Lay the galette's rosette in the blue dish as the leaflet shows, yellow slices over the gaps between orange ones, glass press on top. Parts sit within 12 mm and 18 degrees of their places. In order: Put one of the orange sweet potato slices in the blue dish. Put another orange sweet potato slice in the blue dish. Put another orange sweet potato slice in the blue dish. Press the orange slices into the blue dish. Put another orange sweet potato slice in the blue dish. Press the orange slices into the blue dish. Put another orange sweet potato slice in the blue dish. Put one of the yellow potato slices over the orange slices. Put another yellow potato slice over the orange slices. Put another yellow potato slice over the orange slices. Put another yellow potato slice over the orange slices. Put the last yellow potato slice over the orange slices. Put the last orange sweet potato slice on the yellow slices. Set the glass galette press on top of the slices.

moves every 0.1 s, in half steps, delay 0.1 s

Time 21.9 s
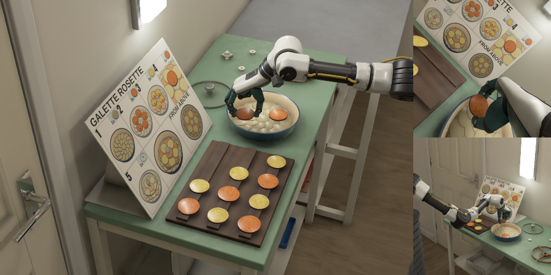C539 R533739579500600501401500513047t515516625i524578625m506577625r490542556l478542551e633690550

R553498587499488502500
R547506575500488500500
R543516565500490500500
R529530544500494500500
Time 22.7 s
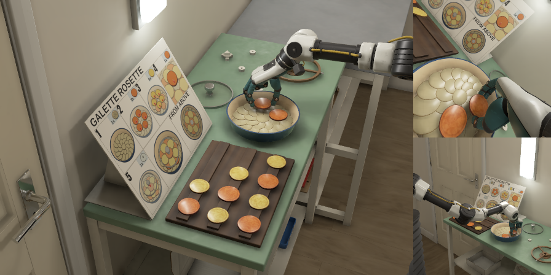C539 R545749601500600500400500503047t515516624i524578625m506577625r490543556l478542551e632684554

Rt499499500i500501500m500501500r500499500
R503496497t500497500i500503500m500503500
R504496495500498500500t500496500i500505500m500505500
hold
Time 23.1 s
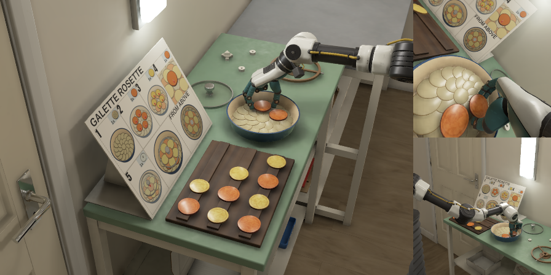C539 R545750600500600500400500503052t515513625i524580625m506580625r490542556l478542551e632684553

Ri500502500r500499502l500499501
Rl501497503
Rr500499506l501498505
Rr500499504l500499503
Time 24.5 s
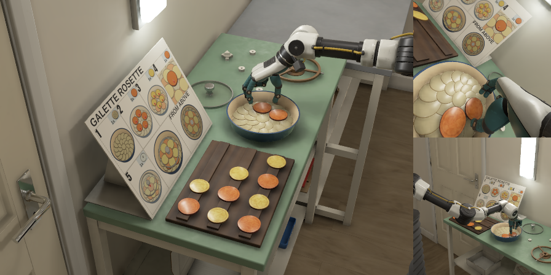C539 R545742598500600500400500503057t515510625i524583625m506583625r490540566l479539559e637681557

R500472448500506500500
R500484437500508500500
R500490431500508500500m500501500
R498494426500508500500
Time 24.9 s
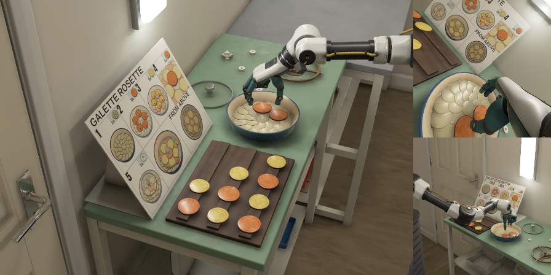C539 R545739586500600501400500508063t515508625i524586625m506586625r490540566l479539559e646679561

R498496419500508500500
R498498409500510500500
R497498402500512500500
R497498395498512499500
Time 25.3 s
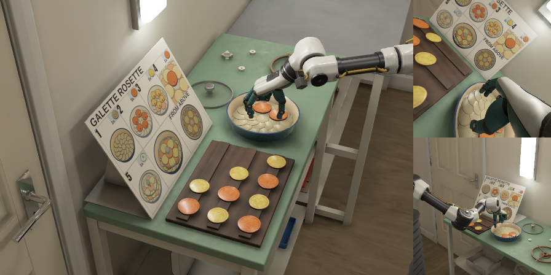C539 R545739567500600501401500516063t515508625i524586625m506586625r490540566l479539559e650685557

R497496395498512499500
R497498395500512500500
R496498393500512500500
R495498394500510500500
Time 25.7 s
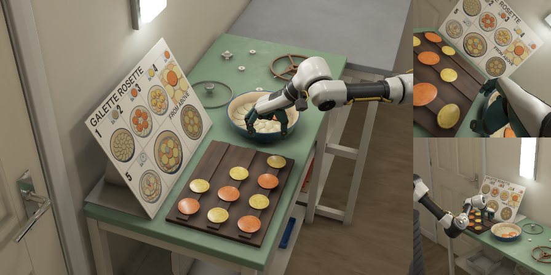C539 R545738545500600500403500525063t515508625i524586625m506586625r490540566l479539559e648703542

R496498393501510498500
R498502400501510498500
R497508412500510500500
R497516434500508500500
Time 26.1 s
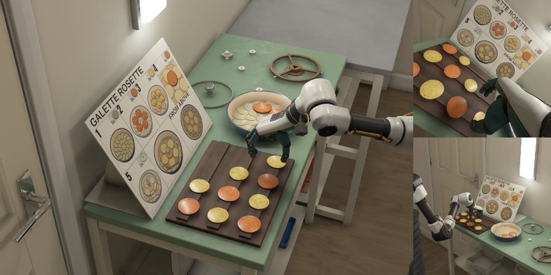C539 R544739524500600500405500533063t515508625i524586625m506586625r490540566l479539559e643717516

R499526454500506500500
R501522477
R502510490
hold
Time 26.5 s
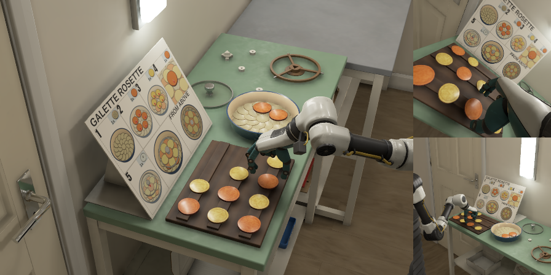C539 R544744517500600500406500535063t515508625i524586625m506586625r490540566l479539559e643720506

hold
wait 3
R498498499
hold
R500498500
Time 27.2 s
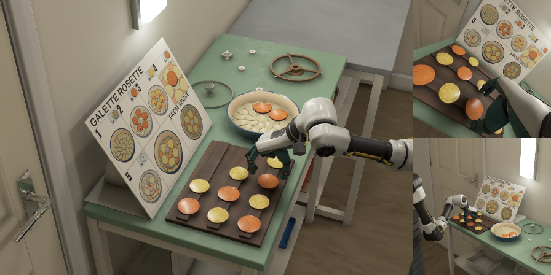C539 R544744517500600500406500535063t515508625i524586625m506586625r490540566l479539559e643720506

hold
hold
R500514500
R500530500
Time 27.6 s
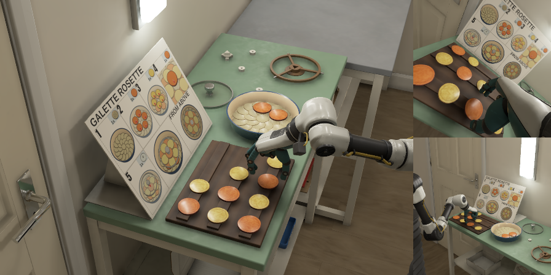C539 R544745518500600500406500535063t515508625i524586625m506586625r490540566l479539559e643720507

R501532498
R501524498t500505500i500494500m500494500
R501514498t500501500i500499500m500499500
R501504498t500506500i500497500m500497500r500500499l500500499
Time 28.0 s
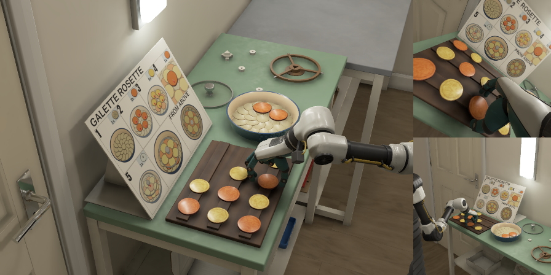C539 R543751518500600500406500535057t515510625i524583625m506583625r490540566l479539559e645721506

Rt500504500i500495500m500495500r499500500l501500500
Ri500495500m500495500l500500501
Rt500503500i500495500m500495500r500500501l500500501
Rt500502500i500499500m500499500
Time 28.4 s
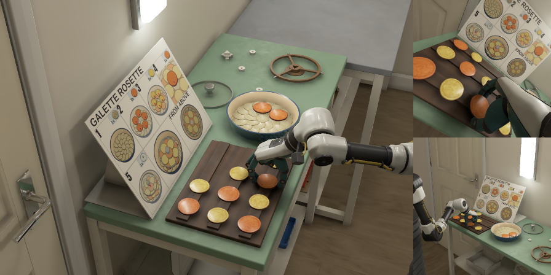C539 R543751518500600500406500535051t515512625i524579626m506579626r490540566l479539560e645721506

Rt500507499i499498499m500498499r500500499l500500499
R501496498t501511499i499496500m500496499r500500497l501500497
R501488498t501512499i499495500m500495499
R501476498t501512499i500493500m500493499r500500497l501501497
R501464498i500493499r500500497l501501497
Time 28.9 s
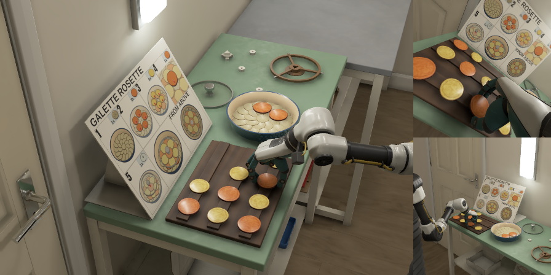C539 R544750518500600500406500535049t515515625i523579626m506579625r490540564l479539557e645720506

R501458498m500493499r500500497
R501470498r500500497l500500498
hold
Rt500512498r500501497l500500498
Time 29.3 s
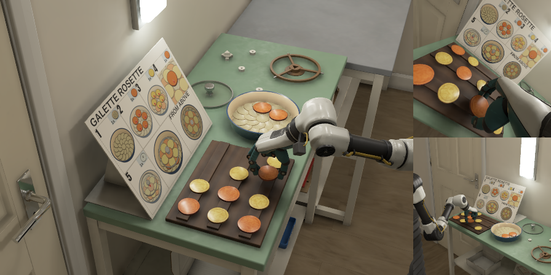C539 R544744518500600500406500535047t515515625i524577625m507577625r490540560l479540554e643720507

hold
R500494500
R498482510501504498500r500501498l500501499
R496470526501510498500
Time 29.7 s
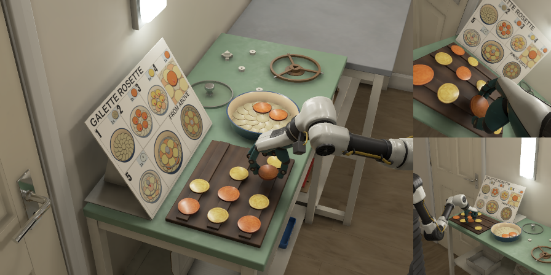C539 R543743519500600500407500536047t515515624i524577625m507577625r490541557l479540552e642720508

R493472549500516500500
R491482570500522500500r499502499l500501499
R489490584500526500500
R487492594500530500500
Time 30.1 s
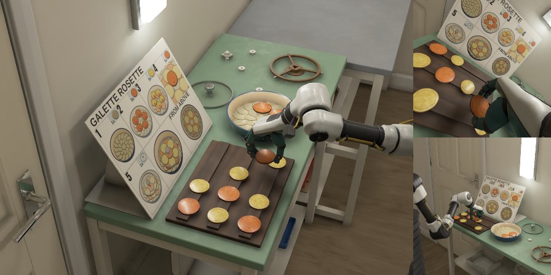C539 R541739533501600500413501550047t515515624i524577625m507577625r490543556l478542551e639715519

R488494599500530500500
R488496599502530501500
R487496594502530501500
R489496597502530501500
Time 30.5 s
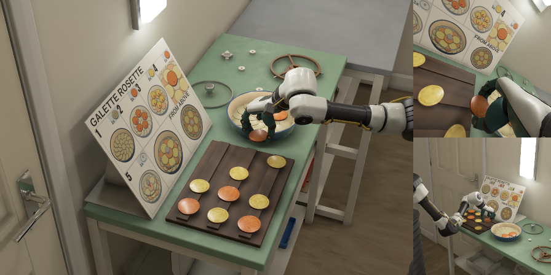C539 R538739555501600499427501568047t515515624i524577625m507577625r490543556l478542551e635708530

R489494597502530501500
R489496597502530501500
R489498597502530501500
R489500591502528501500
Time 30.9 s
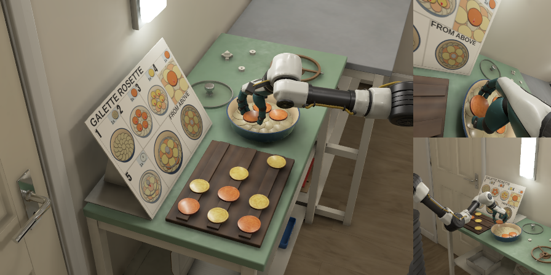C539 R535739576501600499444501583047t515515624i524577625m507577625r490543556l478542551e627701535

R491506581502526501500
R493518566502522501500
R496530542502514501500
R499538519502506501500
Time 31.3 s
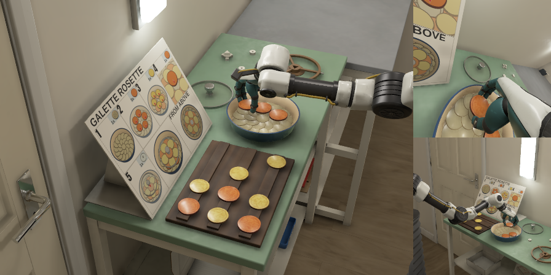C539 R533743591501600499458501591047t515515624i524577625m507577625r490543556l478542551e617696534

R500534504502502501500
R503524499t501509499i499496500m500496499
R502512496t500503500i500499500m500499500
R503504497t500499500i500501500m500501500
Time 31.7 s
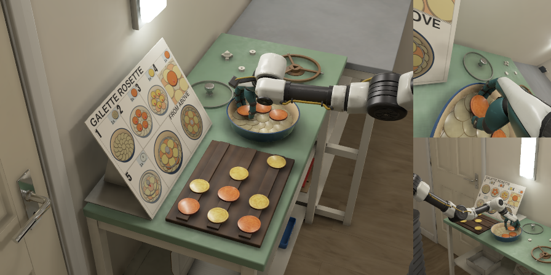C539 R533750592500600499459501591048t515515624i524578626m507578625r490543556l478542551e615696532

Rt500497500i500503500m500503500
Rt500496500i500504500m500505500
Ri500504500m500504500
hold
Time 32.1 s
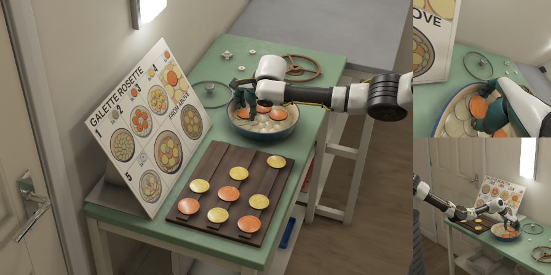C539 R533750592500600500459500591056t515511624i524582626m507582625r490543556l478542551e615696532

Rm500502500
hold
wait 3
R503476497
R503454493
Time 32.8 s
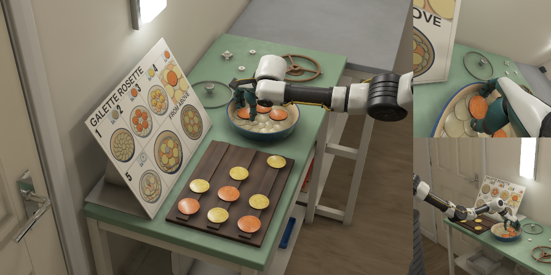C539 R533749592500600500459500591058t515510624i524583625m507583625r490543556l478542551e616696532

R498446473500494500500r500498504l500499503
R493452448500486500500t500497500i500503500m500503500r500499504
R489464422500480500500r500498507l501498506
R484480401500474500500t500498500m500502500r500500504
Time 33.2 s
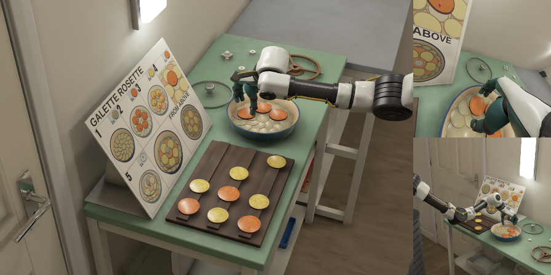C539 R531739582500600500451500587062t515508624i524585625m507586625r490541560l478540555e620699533

R483494394498472499500r500501503l500500503
R481496393498472499500r500500502l500500502
R481496393500472500500
R484498392500472500500
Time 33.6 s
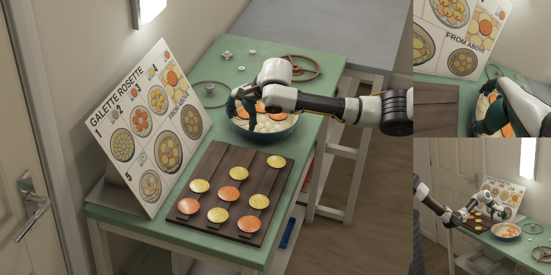C539 R527739559500600500434500575063t515507624i524586625m507586625r490541564l478539558e622706524

R485498394498474499500r500499501l501500501
R483496394498474499500
R480496395500472500500r500500501
R483498394500472500500r500500501
